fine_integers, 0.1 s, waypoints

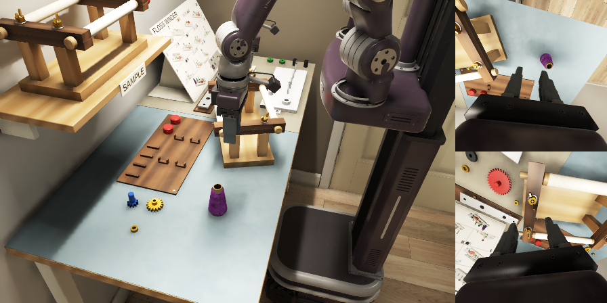R 408 -23 185, 14 6 -99, -64 77 -5, 57. L 339 350 199, 0 0 -100, 0 100 0, 36. Base. Camera 177 1026 700, 19 -76 -63, -97 -26 1
40844,-2341,18458,-10208,28133,83,5683,33895,34963,19891,-23,-31373,-20,3567,0,0,0

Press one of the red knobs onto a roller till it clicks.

44966,-2285,20458,-9941,24941,-15,5683,33855,34847,19947,-23,-31375,-41,3567,4,7,0
